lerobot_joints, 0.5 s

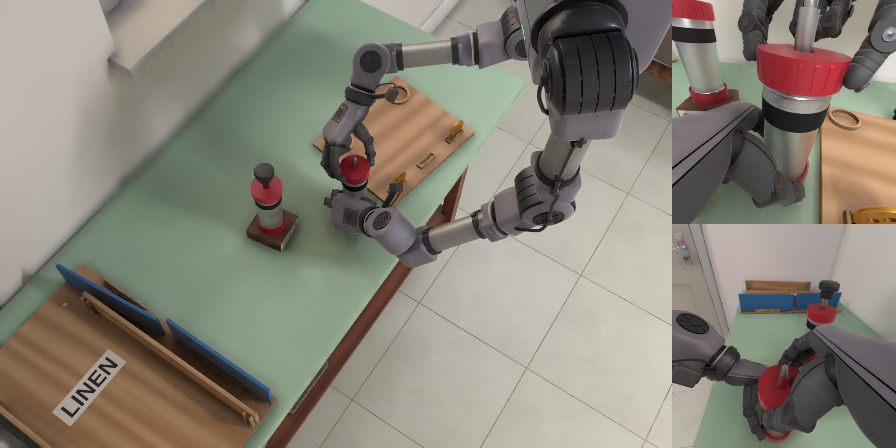R joints -13 -5 95 -139 65 147, 333 -3 147, -25 44 -86, 87 49 -1, 57, tips 15 10 125, 24 81 125, 5 83 126, -11 40 63, -27 38 57. L joints -10 -5 59 -110 39 124, 330 -4 21, -16 -63 -76, -97 25 0, 54, tips 15 -12 125, 23 -80 126, 5 -82 126, -12 -43 56, -28 -40 51. Torso joints 659. Base. Camera 377 876 1419, 0 -51 -86, -100 1 -1
{"right_j1.pos": -13.3, "right_j2.pos": -4.8, "right_j3.pos": 94.8, "right_j4.pos": -139.4, "right_j5.pos": 65.4, "right_j6.pos": 147.1, "right_grip.pos": 59, "right_thumb_x.pos": 14.6, "right_thumb_y.pos": 10.0, "right_thumb_z.pos": 124.6, "right_index_x.pos": 23.6, "right_index_y.pos": 81.1, "right_index_z.pos": 125.5, "right_middle_x.pos": 5.0, "right_middle_y.pos": 82.9, "right_middle_z.pos": 125.5, "right_ring_x.pos": -11.3, "right_ring_y.pos": 39.8, "right_ring_z.pos": 63.0, "right_little_x.pos": -27.1, "right_little_y.pos": 37.6, "right_little_z.pos": 57.2, "left_j1.pos": -9.6, "left_j2.pos": -5.5, "left_j3.pos": 58.8, "left_j4.pos": -110.0, "left_j5.pos": 39.5, "left_j6.pos": 123.8, "left_grip.pos": 56, "left_thumb_x.pos": 15.2, "left_thumb_y.pos": -12.3, "left_thumb_z.pos": 124.6, "left_index_x.pos": 23.5, "left_index_y.pos": -80.0, "left_index_z.pos": 125.6, "left_middle_x.pos": 5.0, "left_middle_y.pos": -82.2, "left_middle_z.pos": 125.5, "left_ring_x.pos": -11.7, "left_ring_y.pos": -42.5, "left_ring_z.pos": 56.2, "left_little_x.pos": -27.7, "left_little_y.pos": -39.9, "left_little_z.pos": 50.6, "t1.pos": 658.8, "forward.pos": 0.0, "left.pos": 0.0, "turn_left.pos": 0.0}

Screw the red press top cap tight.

{"right_j1.pos": -19.7, "right_j2.pos": -7.2, "right_j3.pos": 99.7, "right_j4.pos": -144.0, "right_j5.pos": 54.3, "right_j6.pos": 156.9, "right_grip.pos": 69, "right_thumb_x.pos": 14.5, "right_thumb_y.pos": 4.7, "right_thumb_z.pos": 124.5, "right_index_x.pos": 23.8, "right_index_y.pos": 86.7, "right_index_z.pos": 125.5, "right_middle_x.pos": 5.0, "right_middle_y.pos": 87.8, "right_middle_z.pos": 125.5, "right_ring_x.pos": -11.4, "right_ring_y.pos": 39.9, "right_ring_z.pos": 64.0, "right_little_x.pos": -27.1, "right_little_y.pos": 37.6, "right_little_z.pos": 57.9, "left_j1.pos": -15.0, "left_j2.pos": -9.0, "left_j3.pos": 62.1, "left_j4.pos": -103.8, "left_j5.pos": 27.4, "left_j6.pos": 123.2, "left_grip.pos": 40, "left_thumb_x.pos": 16.7, "left_thumb_y.pos": -40.4, "left_thumb_z.pos": 119.6, "left_index_x.pos": 22.4, "left_index_y.pos": -65.0, "left_index_z.pos": 123.4, "left_middle_x.pos": 5.0, "left_middle_y.pos": -67.8, "left_middle_z.pos": 123.0, "left_ring_x.pos": -11.6, "left_ring_y.pos": -42.6, "left_ring_z.pos": 56.1, "left_little_x.pos": -27.6, "left_little_y.pos": -39.9, "left_little_z.pos": 50.9, "t1.pos": 658.8, "forward.pos": 0.1, "left.pos": -0.1, "turn_left.pos": 0.0}
